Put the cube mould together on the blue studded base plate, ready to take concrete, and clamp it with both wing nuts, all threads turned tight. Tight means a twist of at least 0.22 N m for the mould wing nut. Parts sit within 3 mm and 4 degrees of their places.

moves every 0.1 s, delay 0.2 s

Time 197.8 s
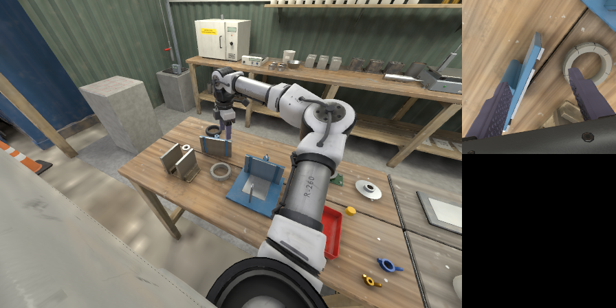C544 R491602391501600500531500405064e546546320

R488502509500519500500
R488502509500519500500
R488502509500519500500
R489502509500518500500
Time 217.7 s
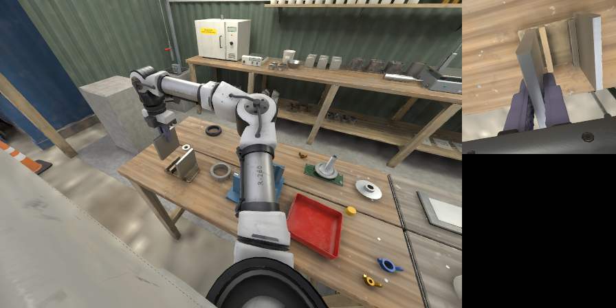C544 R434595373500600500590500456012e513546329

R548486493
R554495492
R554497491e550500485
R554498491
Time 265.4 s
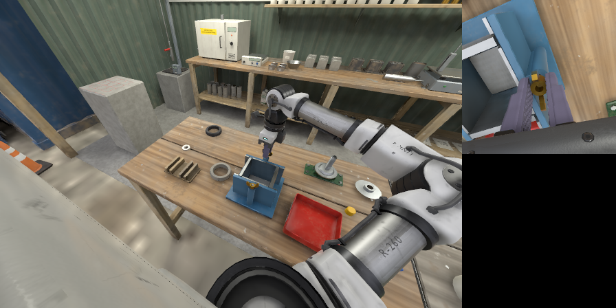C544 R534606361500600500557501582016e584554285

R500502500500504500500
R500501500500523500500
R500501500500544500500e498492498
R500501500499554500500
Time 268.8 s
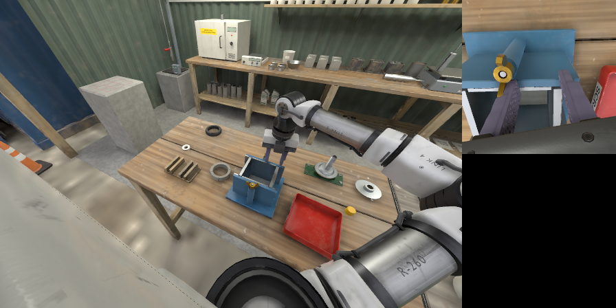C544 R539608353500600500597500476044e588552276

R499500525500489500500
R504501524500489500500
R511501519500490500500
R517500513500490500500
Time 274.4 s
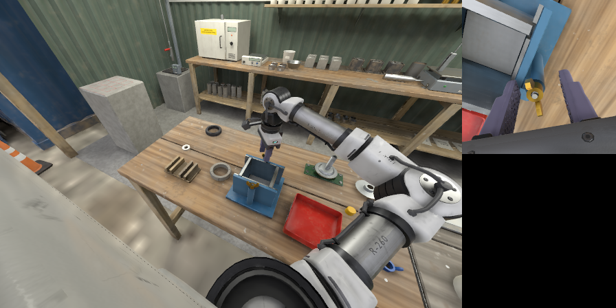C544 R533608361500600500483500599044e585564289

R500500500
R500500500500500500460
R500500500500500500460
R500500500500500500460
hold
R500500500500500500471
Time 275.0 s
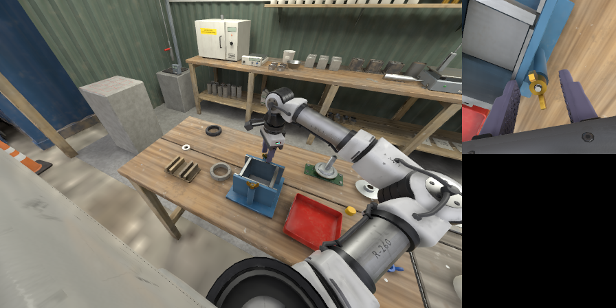C544 R535608361500600500483500599036e586564287

hold
R500500501500503500500
R500500501500522500500
R500500501500543500500
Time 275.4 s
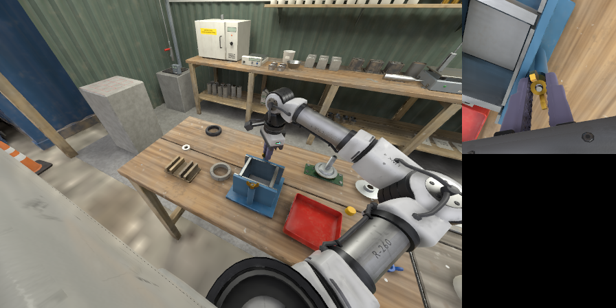C544 R535608361500600500483500599016e586564287

R500500501500553500500
R500500501500554500500
R500500500500554500500
R500500500500555500500
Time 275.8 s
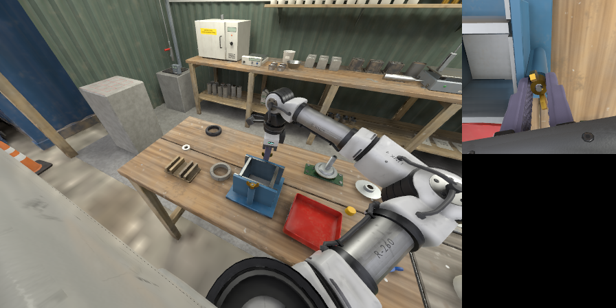C544 R535608361500600500543500590016e585560286

R500500500499555500500
R500500500499551500500
R500500500500532500500
hold
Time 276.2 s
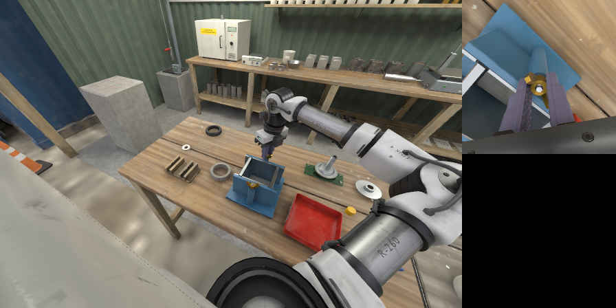C544 R535608361500600500591500541018e585556285

hold
R500500500500502501500
R500500500500502501527
hold
hold
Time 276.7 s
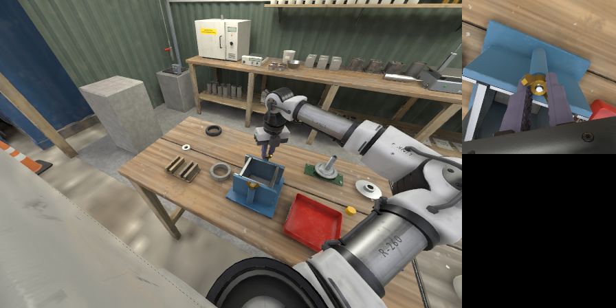C544 R535608361501600500599499516017e584554285

hold
hold
hold
hold
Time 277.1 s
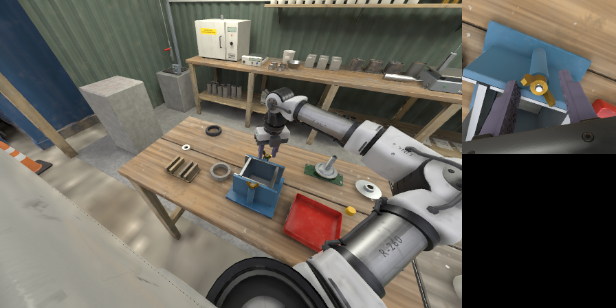C544 R535608361500600500599500514044e584554285

hold
R500490500
R500480500
R500470500
R502465499
R509464494
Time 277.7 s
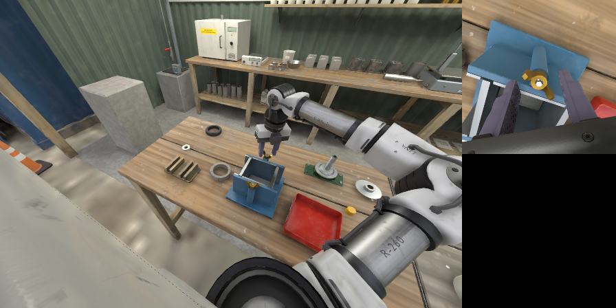C544 R535603361500600500599500514044e583550284

R518468488
R527476482
R533485477e512500470
R535491475e513503468
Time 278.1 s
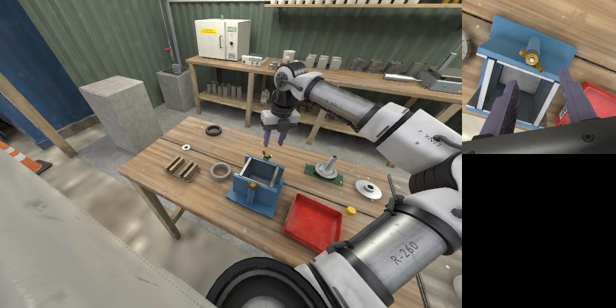C544 R540588357500600500599500514044e584545277

R532493477e511503470
R525495483e507502478
R517496489500500499500e504501485
R508498494
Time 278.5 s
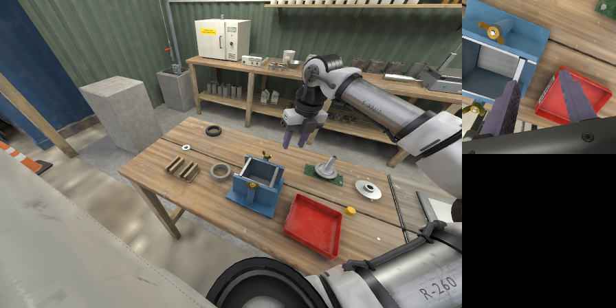C544 R552585348500600500599500514044e588546267

hold
R500500500
hold
hold
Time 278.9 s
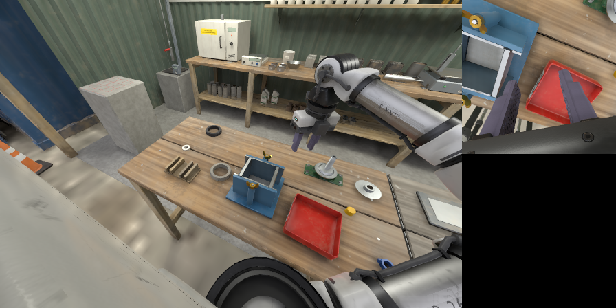C544 R557584345500600500599499514044e590547262

hold
hold
hold
hold
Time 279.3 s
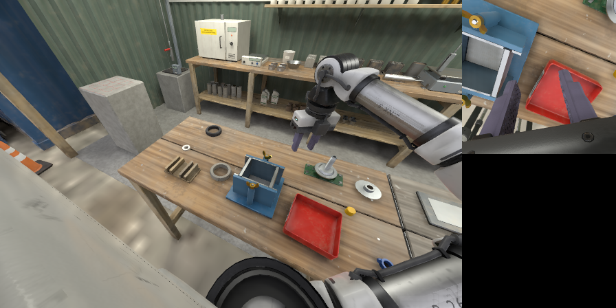C544 R557584345501600500599499514044e589547263

hold
hold
hold
hold
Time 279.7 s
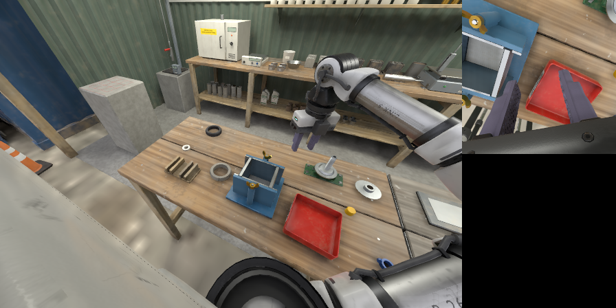C544 R557584345501600500599499514044e589547263

done
